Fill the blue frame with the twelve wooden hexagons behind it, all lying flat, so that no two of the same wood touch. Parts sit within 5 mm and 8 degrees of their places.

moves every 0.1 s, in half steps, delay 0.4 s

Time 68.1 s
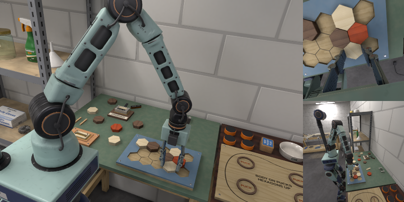C528 R532655415500600500594500465051e481514412

R500496502500500500514
R498480508
R491464518500498500500
R479458541500490500500
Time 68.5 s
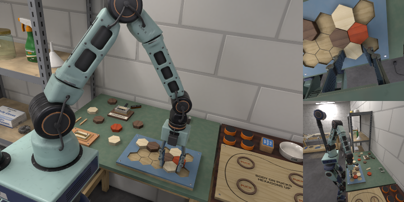C528 R532656415500600500594500465059e481514412

R468460567500484500500
R462472583500482500500
R459484587500482502500
R459492589500482502500
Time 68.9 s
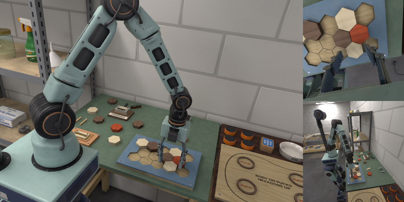C528 R531651417500600500594500465072e477512411

R459496589500482500500
R459502589500482500500
R459504589500482500500
R457506591502482500500
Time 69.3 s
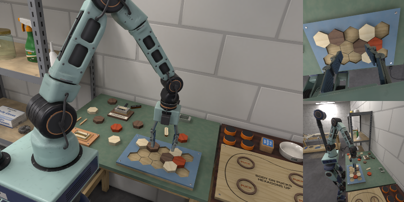C528 R523645434500600500598500478072e469509415

R457510589502482500500
R459512587502482500500
R459514587500482500500
R459514589500482500500
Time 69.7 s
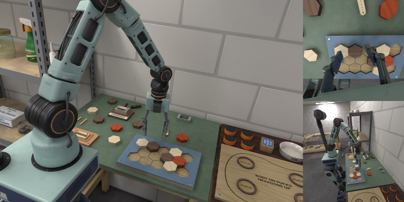C528 R514645454500600499600500492072e464510422

R459516587502482500500
R466516571502482500500
R474516555502482500500
R485512538502488502500
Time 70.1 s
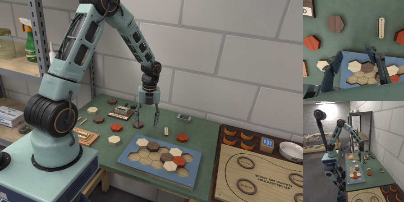C528 R505647474500600499600500506072e462514431

R491510522502494502500
R496506508
hold
hold
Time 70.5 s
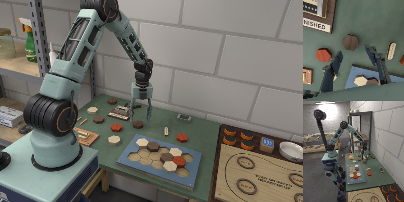C528 R498651490501600500598500520072e460520439

hold
hold
hold
R500512500
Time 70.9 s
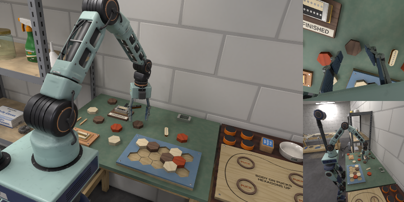C528 R496652493500600500597500522072e461521441

R500526500
R500528500e497514518
R498522500500498500491e496512514
R498512500e500506506
R500506500e502504502
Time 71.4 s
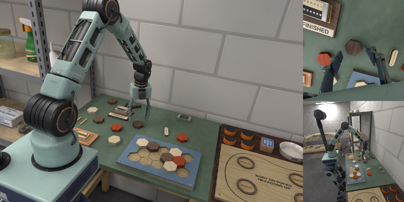C528 R496653493500600500598500522072e461521441

R500504500e502502502
R500502500e500500502
hold
R500500500500500500480
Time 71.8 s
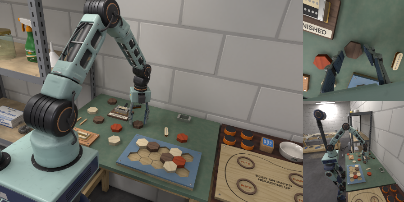C528 R496658493500600500597500523063e461524444

hold
hold
hold
hold
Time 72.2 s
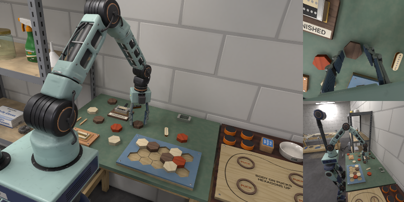C528 R496658493500600500597500523063e461524444

hold
R500496498
R504480492
R510462484
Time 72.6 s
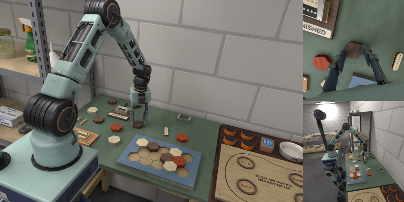C528 R496658493500600500597500523051e461524444

R523452463500494500500
R536450439498488500500
R544458423498488500500
R548468419500488500500
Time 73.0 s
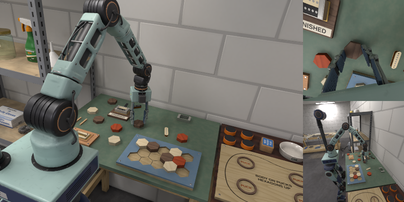C528 R497655492500600500597500523051e461523443

R551478415500488500500
R553482414498488500500
R553486414498488500500
R553490414500486500500
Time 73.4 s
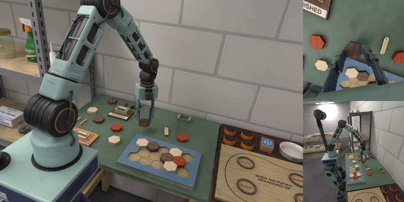C528 R505645478500600500595500531051e462515433

R553494414500486500500
R553496416498488500500
R551498413498488500500
R551502413500488500500
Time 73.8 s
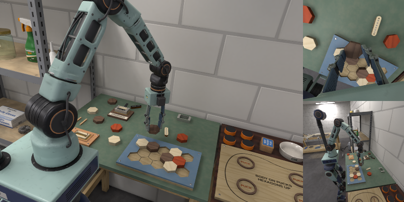C528 R516642459500600500592500540051e466510422

R553504414500488500500
R553508416500488498500
R553514414500488498500
R549520415498488500500
